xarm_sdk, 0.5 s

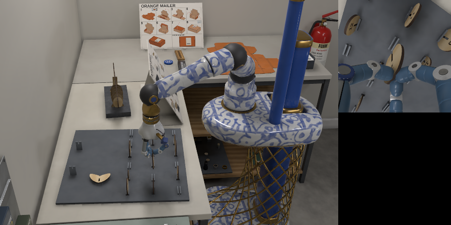R 475 359 129, 0 0 -100, 100 -5 0, 1, tips 0 -10 132, 6 6 131, -5 6 132. Base. Camera 518 1509 1030, -8 -84 -53, -100 9 1
arm.set_servo_cartesian([474.6, 358.7, 129.0, -179.9, 0.0, 87.2])
arm.set_gripper_position(7)
arm.move_thumb(0.0, -9.8, 132.2)
arm.move_index(6.0, 5.9, 131.3)
arm.move_middle(-4.8, 5.8, 131.6)
base.move(0.0, 0.0, 0.0)

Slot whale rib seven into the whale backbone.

arm.set_servo_cartesian([490.4, 300.9, 164.6, -180.0, -0.1, 93.9])
arm.set_gripper_position(92)
arm.move_thumb(0.0, 9.9, 115.2)
arm.move_index(-15.8, -9.0, 105.9)
arm.move_middle(17.1, -10.1, 105.3)
